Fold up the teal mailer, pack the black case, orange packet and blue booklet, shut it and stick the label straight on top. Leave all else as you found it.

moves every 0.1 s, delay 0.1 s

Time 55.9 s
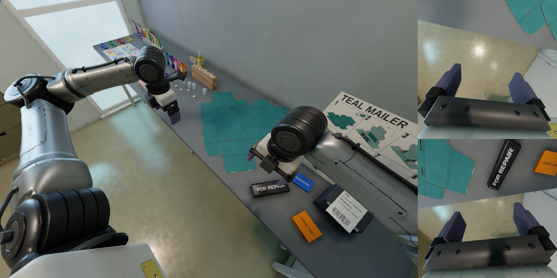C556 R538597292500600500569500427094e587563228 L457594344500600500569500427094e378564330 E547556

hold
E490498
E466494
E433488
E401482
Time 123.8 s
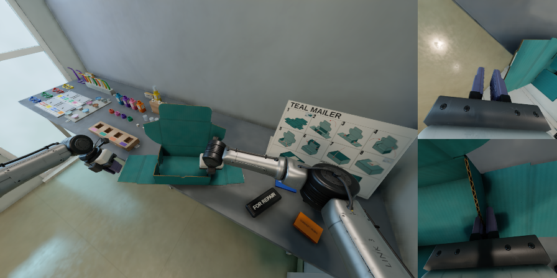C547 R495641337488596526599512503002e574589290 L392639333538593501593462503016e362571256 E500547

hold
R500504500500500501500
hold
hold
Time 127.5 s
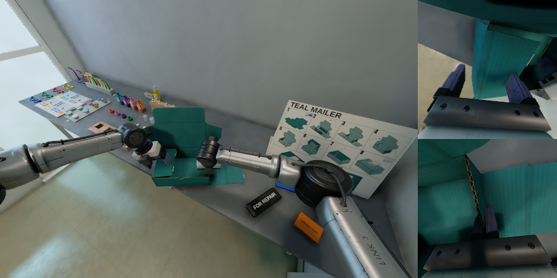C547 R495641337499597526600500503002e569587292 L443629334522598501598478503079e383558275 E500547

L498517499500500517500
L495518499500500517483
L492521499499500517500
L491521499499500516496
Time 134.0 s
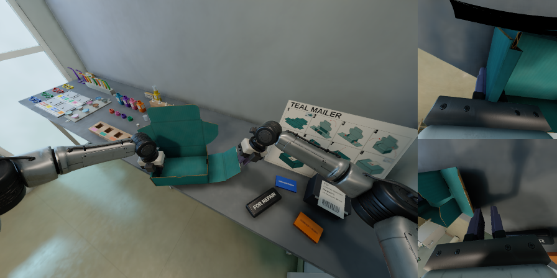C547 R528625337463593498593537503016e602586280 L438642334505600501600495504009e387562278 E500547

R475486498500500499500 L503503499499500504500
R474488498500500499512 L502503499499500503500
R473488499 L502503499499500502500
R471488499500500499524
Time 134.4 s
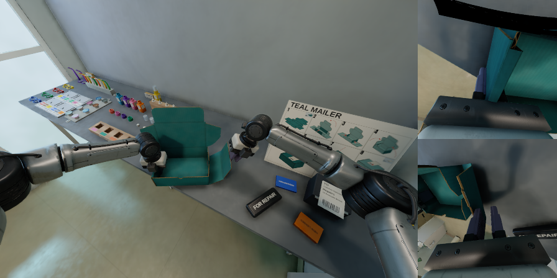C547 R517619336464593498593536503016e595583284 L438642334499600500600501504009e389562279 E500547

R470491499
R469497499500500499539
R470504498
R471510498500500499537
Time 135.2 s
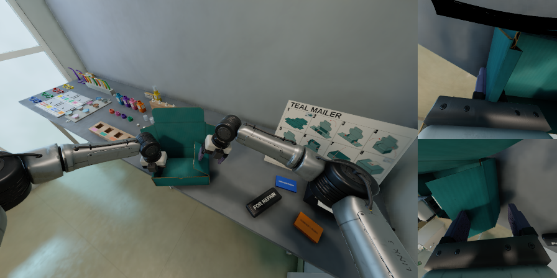C547 R494623335466594498594534503080e577585290 L438642334499600500600501504009e389562279 E500547

R494514499
hold
hold
hold
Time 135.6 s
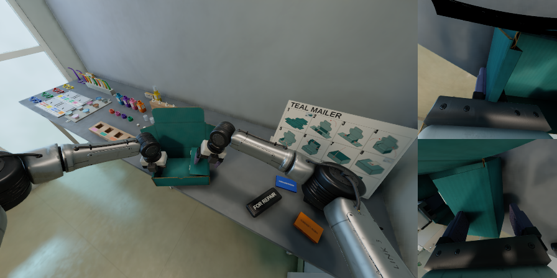C547 R491628335465594499594535503080e575587290 L438642334499600500600501504009e389562279 E500547

hold
R498503501501499492484
R496505502501499485478
R495509502501499483500
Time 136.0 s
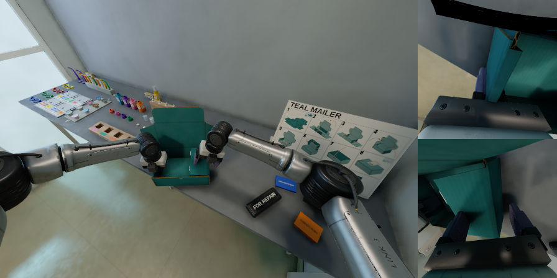C547 R491629336472596499596528504080e573586291 L438642334499600500600501504009e389562280 E500547

R499514501501500482476
R503517500501500482500
R505518500501500483489 L501503499
R508521500501500483500
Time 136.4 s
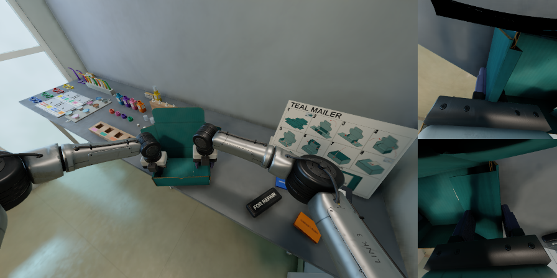C547 R490635336501600500600499505048e560583293 L439642334499600500600501504009e389562280 E500547

R509521500500500484496
R507515499500500491500
R506508499500500498500e501500500
R505503499500500501500
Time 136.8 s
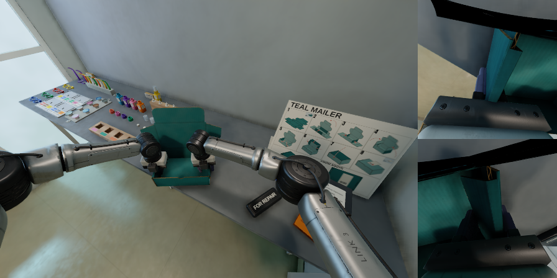C547 R493642336515599500599485505044e555584293 L439642334499600500600501504009e389562280 E500547

R502500500
hold
R500500500500500500466
hold
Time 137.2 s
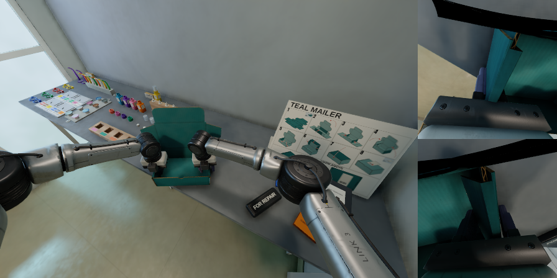C547 R493642336514599500599486505044e556583293 L439642334499600500600501504009e389562280 E500547

hold
R501501500
hold
hold
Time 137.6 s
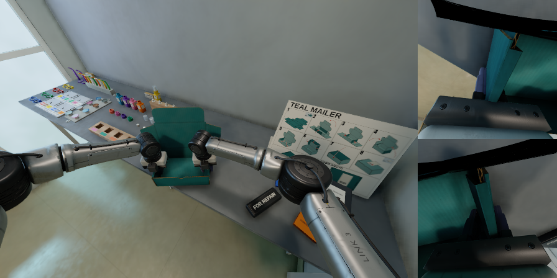C547 R494641337511599500599489504021e557584293 L438642334500600500600500504009e388562279 E500547

hold
hold
hold
R497502497500500499497
R497502497500500502497
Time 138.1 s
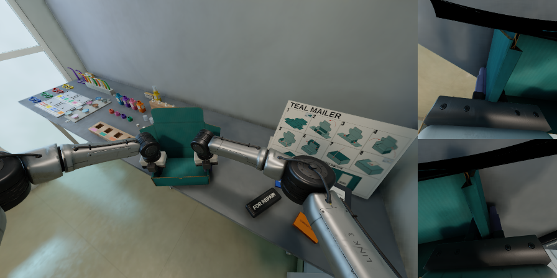C547 R494641337509600500599491504013e559584293 L438642334499600500600501504009e388562279 E500547

R499502498500499503497
R500502498500499504500
R500505498
R501509498500500500496
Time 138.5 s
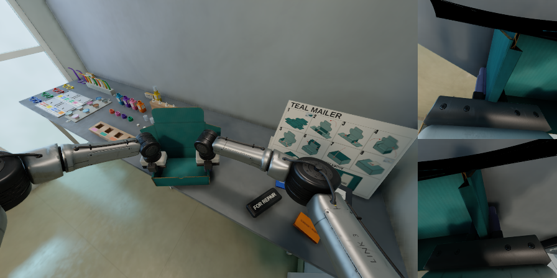C547 R494641336501600500600499505009e563585293 L438642334499600500600501504009e389562279 E500547

R501512498500500499495
R501515498
hold
R501501499500500500500 L501501499500500500500
hold
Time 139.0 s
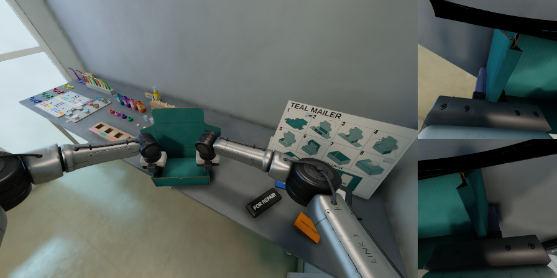C547 R494642336500600501600500504008e563586292 L438642334499600500600501504009e389562279 E500547

R501501499
L501501499
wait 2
R502501499500500498500
R502502499499499498500
R502505500
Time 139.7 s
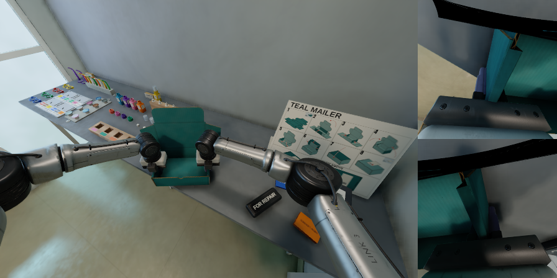C547 R494641336500600501600500504008e563586293 L438642334499600500600501504009e389562279 E500547

R502509500
R502512499
R502514499499499498510
R502515499499499498504
hold
R502515499
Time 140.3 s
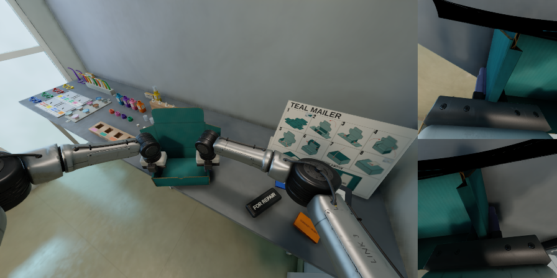C547 R494643336501600500600499505015e562587292 L438642334499600500600501504009e388562279 E500547

hold
hold
hold
hold
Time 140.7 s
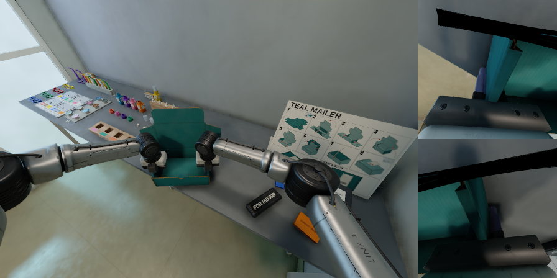C547 R494643336502600501600498505012e562587292 L438642334499600500600501504009e388562279 E500547

hold
hold
hold
hold
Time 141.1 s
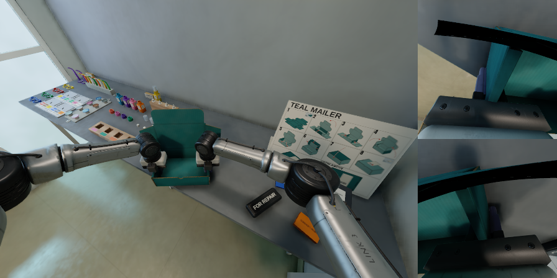C547 R494643336502600501600498505012e562587292 L438642334499600500600501504009e388562279 E500547

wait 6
R502511499499500500510 L500500499500500500514
R502509499
R501506499 L500501499
R500504499
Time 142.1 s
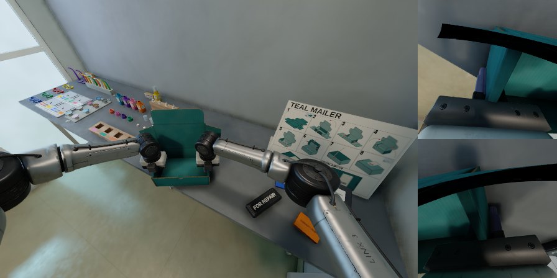C547 R494643336501600501600499505022e562587292 L438642334500600500600500504015e388562279 E500547

R500498499 L500499499
R500480499 L501483499
R500460499 L501465499
R500450499 L500455501
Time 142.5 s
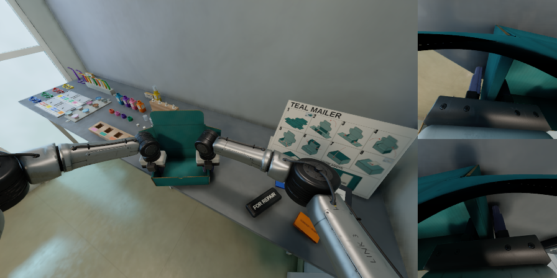C547 R494639336502600500600498505022e562585293 L438639334499600500600501504023e388560279 E500547

R500454493500498500500e507474502 L502458500500501500540e498476494
R503469472500490500500e518482499 L516470491500506500540
R507484450500482500500e529492496 L530485481499511500540
R509494437499478500500e532498494 L541497474499514500540
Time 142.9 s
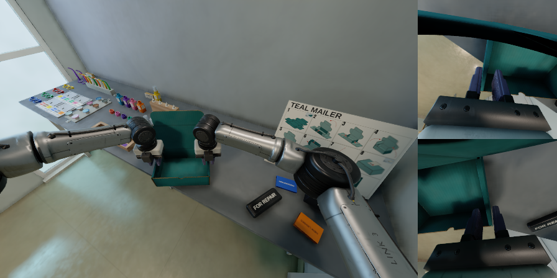C547 R495620328501600501599498514022e571575293 L443622331499600501600501498023e388550277 E500547

R507496434499477501500e527500494 L546500471500515500540
R502496435499477501500e516501496 L547500472500516500538
R497496435499477500500e508501498 L546502472499517500500
R491496434499478500500e495499502 L546502471499517500500
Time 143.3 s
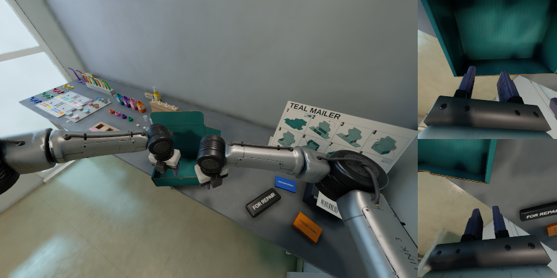C547 R497618301501600501589499546022e578575291 L462622320499600500597501475054e397548282 E500547

R486496434499478500500 L544501473500516499500
R482498434499478500500 L527502483500510499500
R480496435499478500500
R479498435499477500500
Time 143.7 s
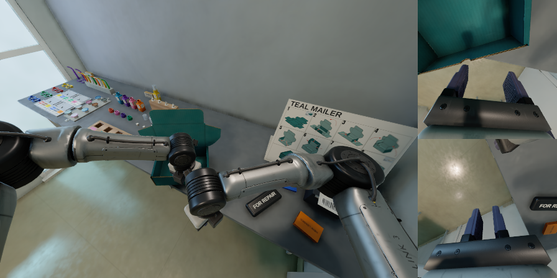C547 R491615273500600501569499572022e568573293 L477621311500600500591500457070e404547285 E500547

R481497440499479500500
R489498462499487500500
R496500486 L501500500
hold
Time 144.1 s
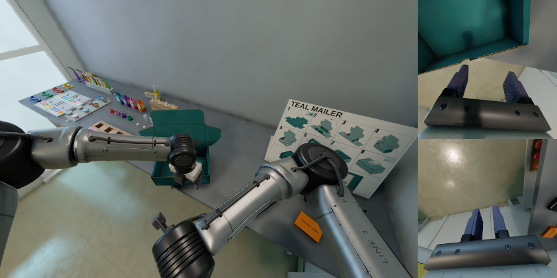C547 R486614253500600501550499587022e556572294 L477621311500600500591500458070e405547285 E500547

hold
hold
hold
L500501499
